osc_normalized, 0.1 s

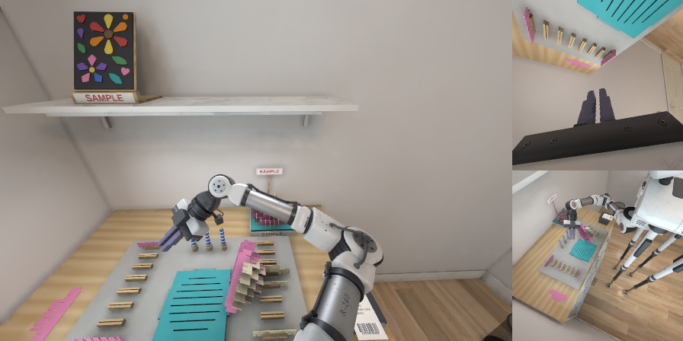R 581 236 248, -35 72 -61, -77 -58 -25, 9. Base. Camera 261 -3 656, 87 -3 -49, -4 -100 0

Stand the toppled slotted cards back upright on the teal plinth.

[0.032, -0.125, 0.008, -0.017, 0.083, -0.037, 0.83, 0.000, 0.000, 0.000]
